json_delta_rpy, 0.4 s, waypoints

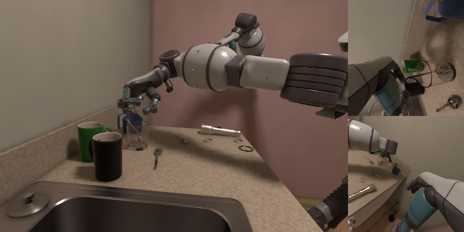R 509 -436 312, 0 0 -100, 100 0 0, 119, tips 21 -14 152, 30 130 154, 6 130 155. L 960 -74 135, 8 77 -64, -99 10 0, 10, tips 24 -37 133, 26 -80 135, 9 -55 93. Camera 990 509 262, -23 -95 -22, -97 23 4

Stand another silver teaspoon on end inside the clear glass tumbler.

{"right": {"position": {"x": 0.2, "y": 0.3, "z": 0.1}, "rotation": {"roll": -0.1, "pitch": 0.1, "yaw": 0.0}, "thumb": {"thumb_x": 0.0, "thumb_y": 0.1, "thumb_z": 0.0}, "index": {"index_x": 0.0, "index_y": -0.1, "index_z": 0.0}}, "left": {"position": {"x": -15.3, "y": 32.7, "z": -18.0}, "rotation": {"roll": -17.2, "pitch": 1.9, "yaw": -1.8}, "grip": 0.10, "thumb": {"thumb_x": 0.1, "thumb_y": -0.2, "thumb_z": 0.0}, "index": {"index_x": -0.2, "index_y": 0.9, "index_z": 0.3}, "middle": {"middle_x": 0.0, "middle_y": 0.0, "middle_z": 0.1}}}
